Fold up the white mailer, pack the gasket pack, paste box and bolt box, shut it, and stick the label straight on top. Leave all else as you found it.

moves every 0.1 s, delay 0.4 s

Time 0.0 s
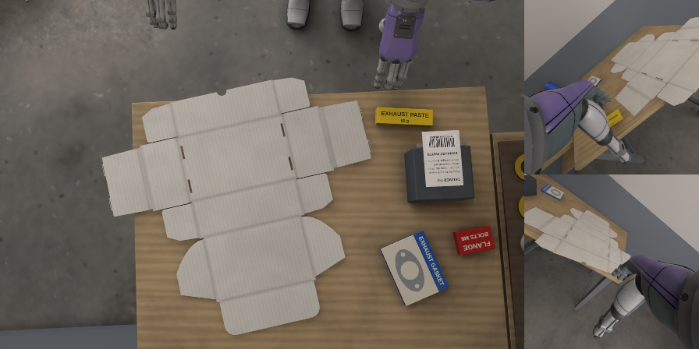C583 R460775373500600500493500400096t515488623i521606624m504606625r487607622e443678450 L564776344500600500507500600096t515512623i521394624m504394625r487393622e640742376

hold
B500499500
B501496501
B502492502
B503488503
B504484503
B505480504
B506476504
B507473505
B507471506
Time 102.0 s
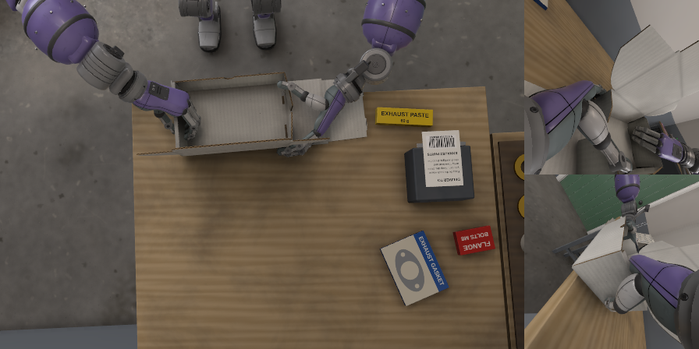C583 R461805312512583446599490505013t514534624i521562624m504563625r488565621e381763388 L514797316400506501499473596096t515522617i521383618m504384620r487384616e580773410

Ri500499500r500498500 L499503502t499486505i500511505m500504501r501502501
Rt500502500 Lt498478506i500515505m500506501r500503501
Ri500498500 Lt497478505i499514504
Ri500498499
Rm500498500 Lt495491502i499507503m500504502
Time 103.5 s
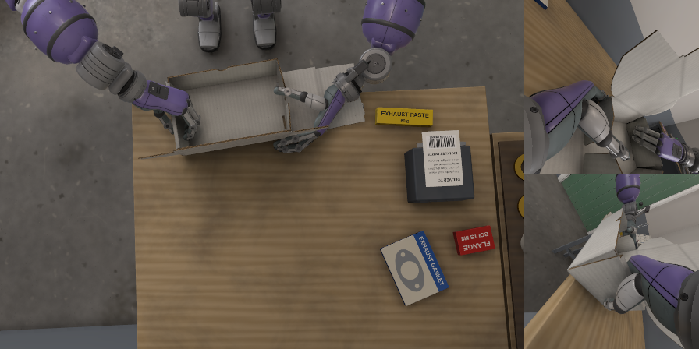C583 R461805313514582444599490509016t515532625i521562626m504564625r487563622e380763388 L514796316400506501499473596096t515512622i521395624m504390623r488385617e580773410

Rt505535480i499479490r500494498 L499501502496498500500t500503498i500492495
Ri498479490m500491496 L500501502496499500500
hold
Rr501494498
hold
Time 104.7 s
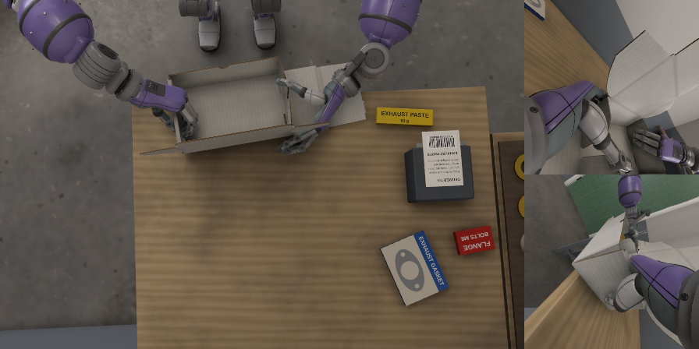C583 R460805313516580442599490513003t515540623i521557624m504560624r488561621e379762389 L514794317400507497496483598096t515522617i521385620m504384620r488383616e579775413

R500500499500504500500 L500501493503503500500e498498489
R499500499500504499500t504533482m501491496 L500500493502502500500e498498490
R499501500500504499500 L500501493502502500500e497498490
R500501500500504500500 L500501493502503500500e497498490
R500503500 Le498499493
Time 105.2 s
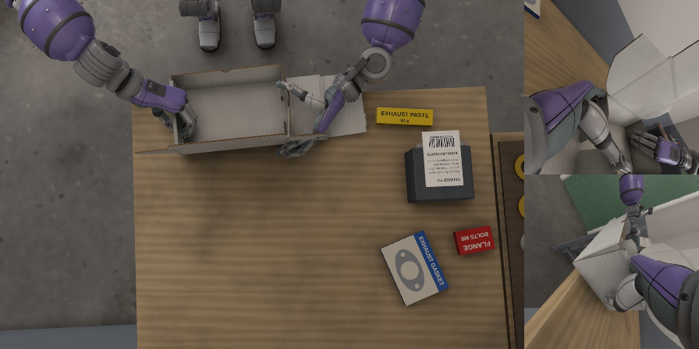C583 R460805312513580442599490508003t515540623i521557624m504560624r488561621e379763390 L514794314400506501500479598096t515523617i521385620m504384620r488383616e579773408

R500506500
R500508500
R500510500
Li500496497
Li501496496
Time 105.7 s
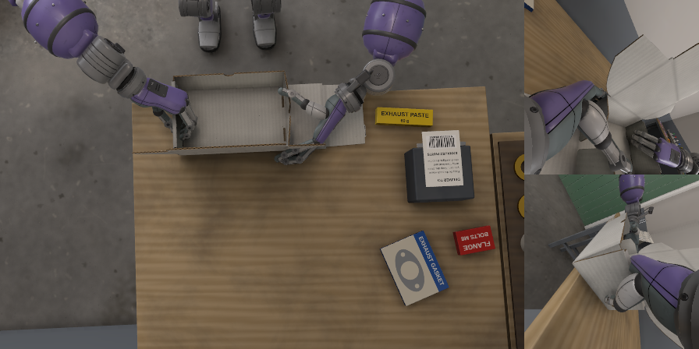C583 R460806312509580441599490502003t515540623i521557624m505560624r488561621e380764390 L514794312400506505503476597096t515523617i521385620m504384620r488383616e578772404

Rt506535479r500496499 Li501495495
Li501498497
R499510500500500500500 Li500502501
hold
hold
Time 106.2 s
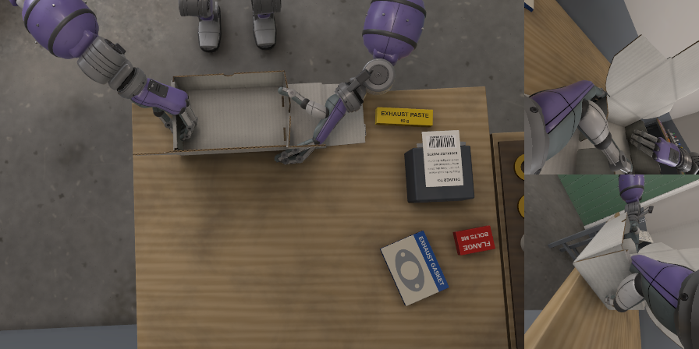C583 R460806312510580441599489502003t514540623i521557624m505559624r488561621e380764390 L514794312400506505503476597096t515523617i521382618m504384620r488383616e578772405

hold
L500500498
hold
L500501498
hold
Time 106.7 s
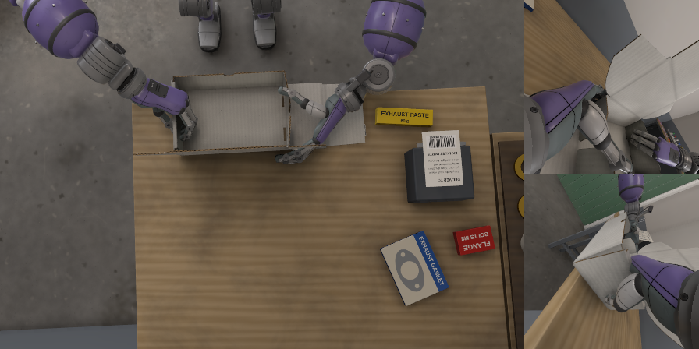C583 R460806312510580441599489501003t514540623i521557624m505560624r487562621e380764390 L514794312400506505503476597096t515523617i521384618m504384620r488383616e578772405

hold
hold
L504501499498506498500
L509502499496512496500
L509504500493512495500
L507507502489508494500
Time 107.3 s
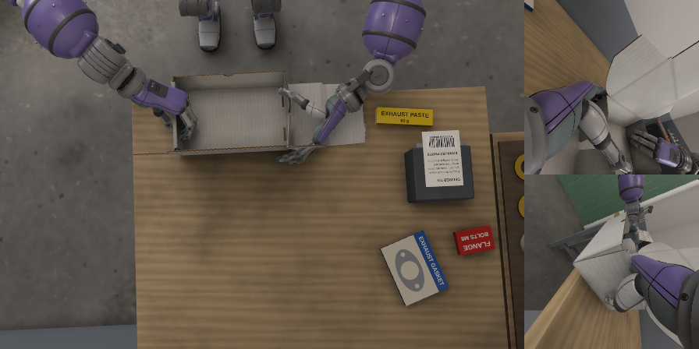C583 R460806312510580441599489501003t514540623i521557624m505560624r487562621e380764390 L514794312400506505503476597096t515523617i521384618m504384620r488383616e578772404

L504509503486505494500t499499500
L503510504485503495500t494499500
L501510505490502496500
L499508506
L498507507497500499500t481502500
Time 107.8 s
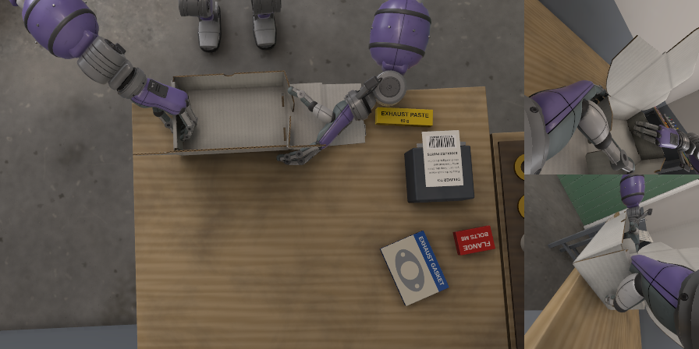C583 R460806312510580441599489501003t514540623i521557624m505560624r487562621e380764390 L518796313403515518517488598096t523523617i521384618m504384620r488383616e576772399

L497507507t479502500
Lt476503499
L497507504t474502499
Lt471502498
Lt469502498
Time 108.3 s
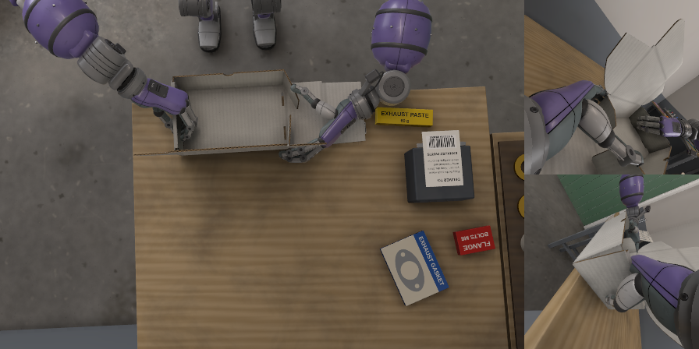C583 R460806312510580441599489501003t514540622i521557624m505560624r487562621e380764390 L519797315404521519519497598096t533521617i521384618m504384620r488383616e576772401

L497508502t465501497
Lt464500497
Lt464499497
Lt466498497
Lt468497497
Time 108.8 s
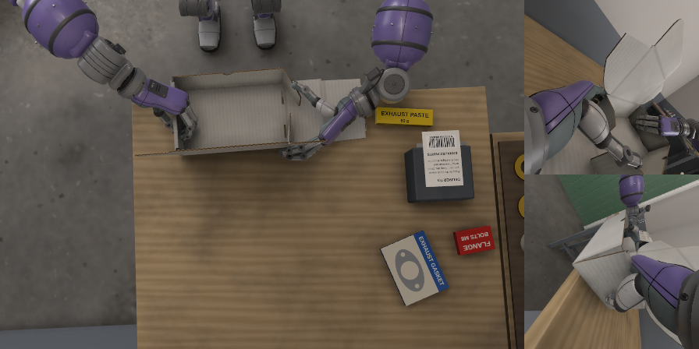C583 R460806312510580441599489502003t514540622i521557624m505560624r487562621e380764390 L519796315404521519519496598096t529523616i521384618m504384620r488383616e576772401

Lt470497498
Lt472496498
Lt473498498
Lt473499498
Lt473501497
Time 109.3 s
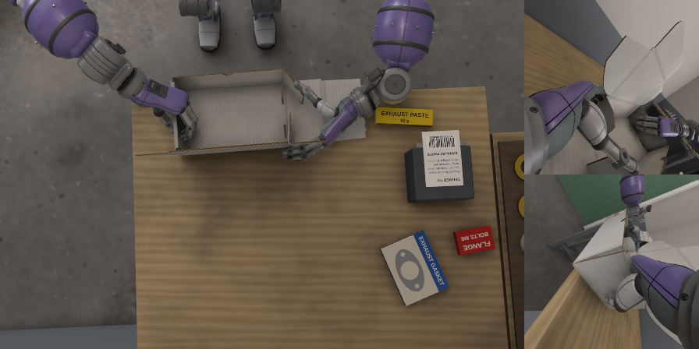C583 R460806312510580441599489502003t514540622i521557624m505560624r487562621e380764390 L519796315404521520519495598096t524526615i521384618m504384620r488383616e577772401

Lt474502497
Lt476501497
Lt477499498
Lt479498499
Lt480498500
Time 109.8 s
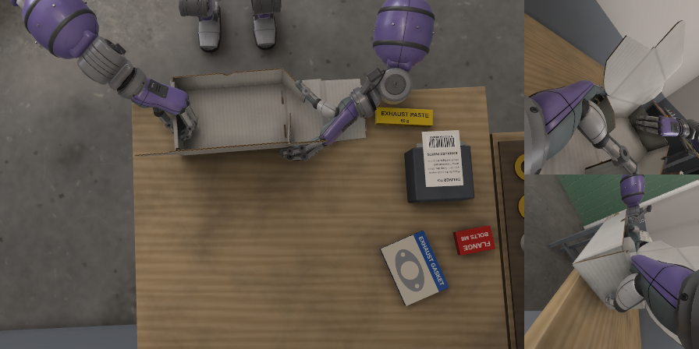C583 R460806312510580441599489502003t514540622i521557624m505560624r487562621e380764390 L519796315404521520519494598096t523530612i521384618m504384620r488383616e577771401

Lt481497500
Lt482497501
Lt482497501
Lt483497501
Lt484498501
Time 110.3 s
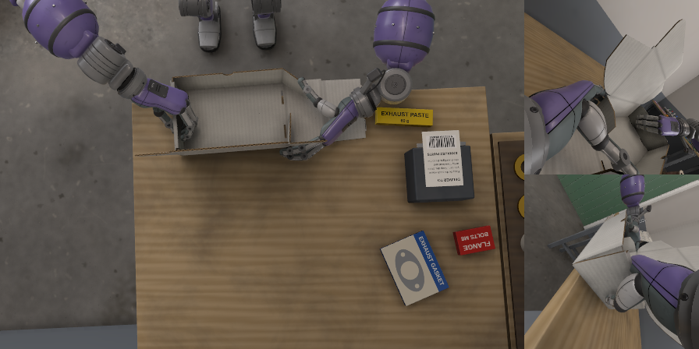C583 R460806312510580441599489502003t514540622i521557624m505560624r487562621e380764390 L519796315404521520520494598096t524534610i521384618m504384620r488383616e577771401

Lt485498501
Lt485498501
Lt485498501
Lt485498501
Lt486498501
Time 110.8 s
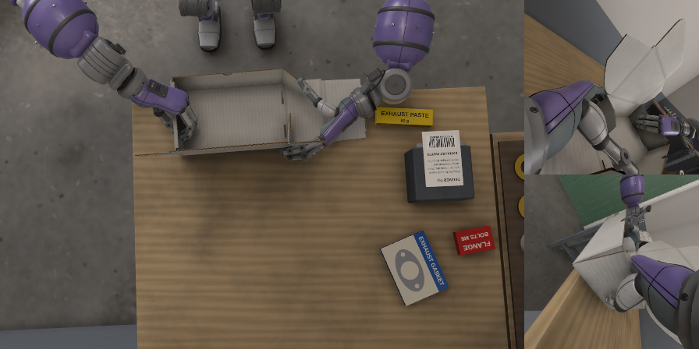C583 R460806312510580441599489502003t514540622i521557624m505560624r487562621e380764390 L519796315404521520520495598096t526534610i521384618m504384620r488383616e577772401

hold
Lt487498501
hold
Lt487498501
Lt488498501
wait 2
Lt488498502
Lt489498502
hold
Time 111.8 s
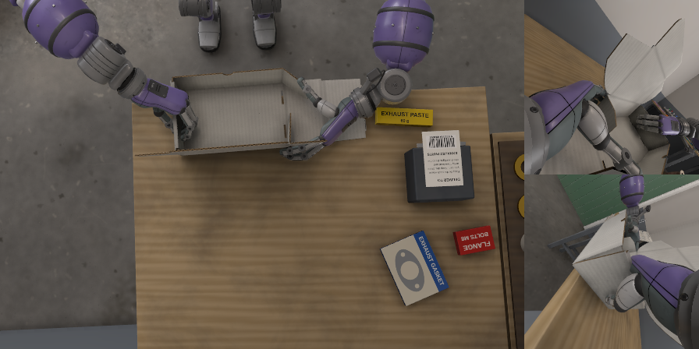C583 R460806312510580441599489502003t514540622i521557624m505560624r487562621e380764390 L519797315404521520520495598096t527534610i521384618m504384620r488383616e576772401

Lt488498502
hold
hold
hold
Lt487498501
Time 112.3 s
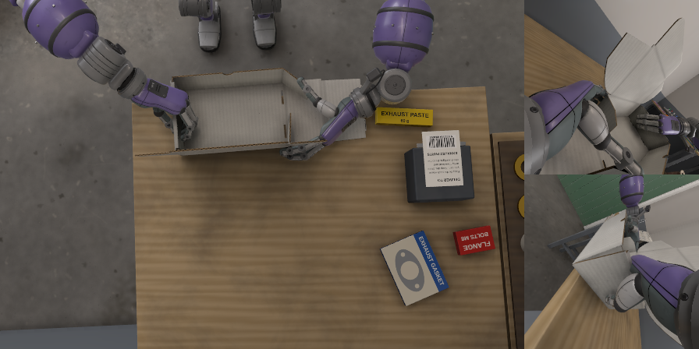C583 R460806312510580441599489502003t514540622i521557624m505560624r487562621e380764390 L519797315404521520520496598096t529534610i521384618m504384620r488383616e576772401

hold
hold
L496507502
hold
hold
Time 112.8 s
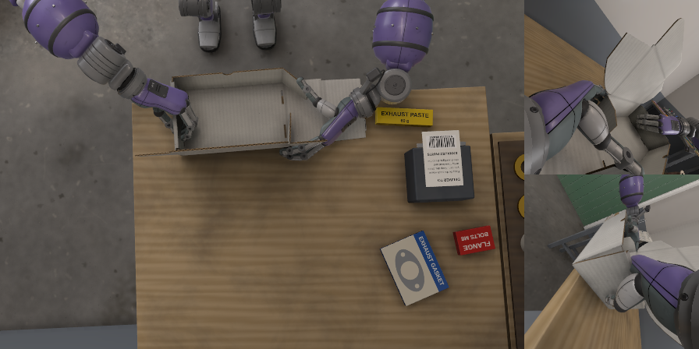C583 R460806312510580441599489502003t514540622i521557624m505560624r487562621e380764390 L519797315404521520520496598096t529534609i521384618m504384620r488383616e576772401

hold
hold
Lt487497503
hold
Lt486497502
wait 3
Rt507534480r501494498
hold
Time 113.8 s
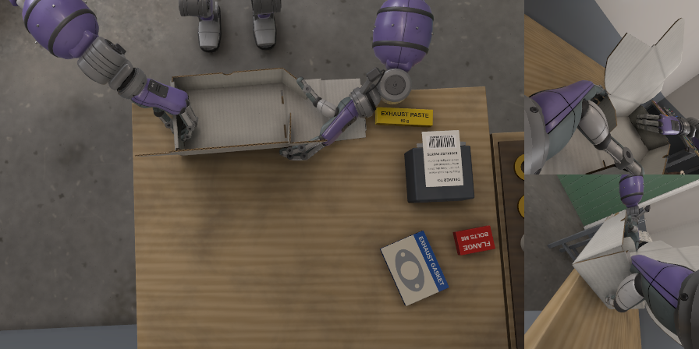C583 R460806312510580441599489502003t514540622i521557624m505560624r487562621e380764390 L519797315404521520520496598096t529534609i521384618m504384620r488383616e576772401

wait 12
Lt486496503
hold
hold
hold
hold
hold
hold
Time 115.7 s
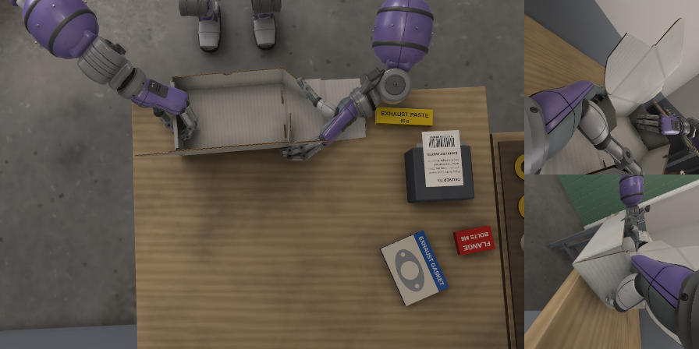C583 R460806312510580441599489502003t514540622i521557624m505560624r488562621e380764390 L519797315404521520520496598096t529533610i521384618m504384620r488383616e576772401

hold
hold
hold
hold
hold
Lt486497502
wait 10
Lt486497502
hold
hold
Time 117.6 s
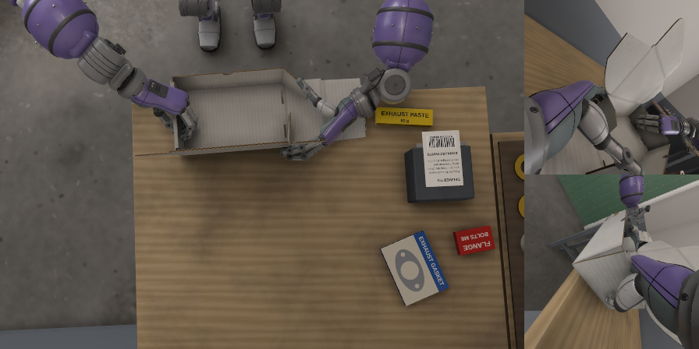C583 R460806312510580441599489502003t514540622i521557624m505560624r488562621e380764390 L519797315404521520520496598096t529533611i521384618m504384620r488383616e576772401

hold
hold
Rt508534480
hold
Lt485497502
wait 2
Lt486499501
Lt487499501
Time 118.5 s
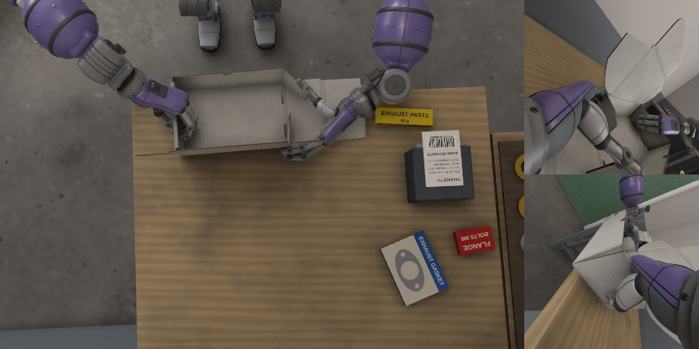C583 R460806312510580441599489502003t514540622i521557624m505560624r488562621e380764390 L519797315404521520520496598096t529532611i521384618m504384620r488383616e576772401

L495507502498498500500t485499501
L495506502501497501500t486498501
L495504501504495502500t485498501
L495502500505494503500t488498501
L494502500505493503500
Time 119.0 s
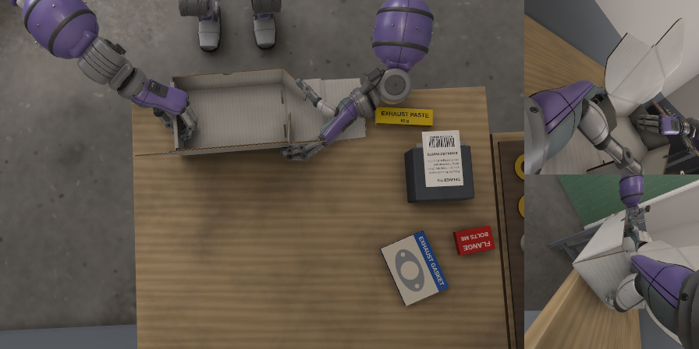C583 R460806312510580441599489502003t514540622i521557624m505560624r488562621e380764390 L519797315404521520519495598096t529531612i521384618m504384620r488383616e576772401

L492502500504489504500t494499501e505503515
L491502501503485505500t496500500
L491502502502485505500
L492501501503487504500
L496498498508492503500t497501500
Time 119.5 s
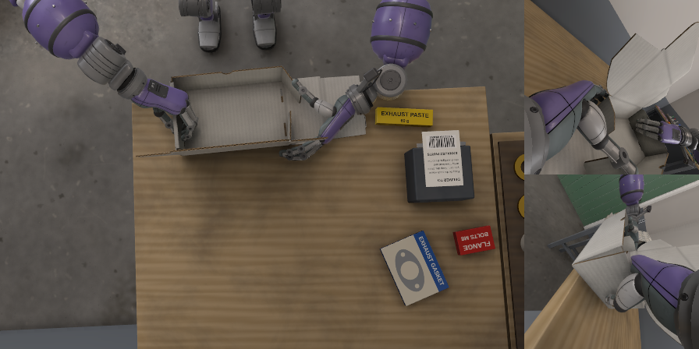C583 R460806312510580441599489502003t514540622i521557624m505560624r488563621e380764390 L517796315402515512510485598096t522530613i521384618m504384620r488383616e578772404

L499495497513497504500t496504499i500494495m500493495r500493495
L500495498509499503500t497507496i500489491m500489491r500492494
L498499502t498504496r500492493
L497502503499500500500t500500497r500494495
L498502503498500499500t502499499
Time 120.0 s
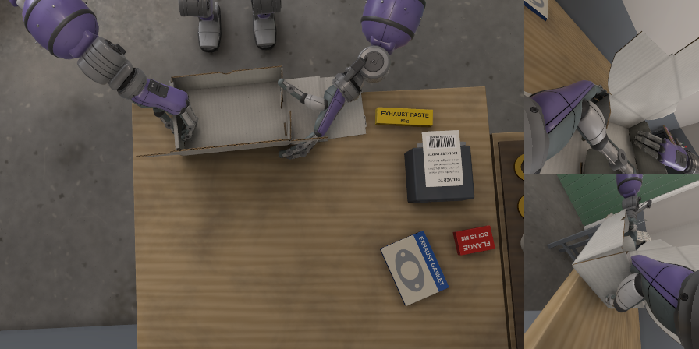C583 R460806312510580441599489502003t514540622i521557624m505560624r488563621e380764390 L514795314400508496494473596096t518531613i521383618m504383619r488382615e582771409

L497502503498500499500t499498500
L497502503498500500500
hold
hold
hold
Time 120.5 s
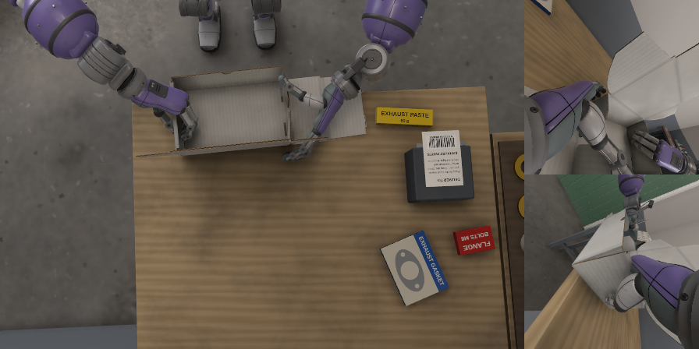C583 R460806312510580441599489502003t514540622i521557624m505560624r488563621e380764390 L513795315400508496494472596096t517534609i521373610m504373611r487373607e583770410

L500498507496499500500
L499497514492499499500
L499500512491500499500
L499503503493500500500
L499506500494500500500i500501501
